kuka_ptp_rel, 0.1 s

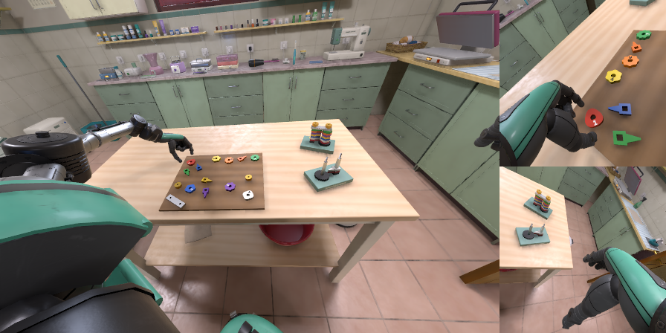R joints 106 46 -62 125 -102 106 -108, 417 -107 1144, 0 0 -100, 100 0 0, 96, tips 15 -12 123, 21 106 124, 4 106 125, -13 107 122, -28 104 102. L joints 77 81 -89 44 142 -57 -51, 453 661 852, -1 -26 -97, -100 0 1, 33, tips 15 -14 124, 15 -80 126, 6 -43 74, -10 -40 66, -21 -39 59. Torso joints 232. Base. Head 34 34. Camera 133 50 1292, 60 46 -65, 56 -83 -8

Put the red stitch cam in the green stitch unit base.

L: PTP_REL {A1 -1.14, A2 -1.03, A3 0.15, A4 -0.67, A5 1.25, A6 0.58, A7 -1.61}
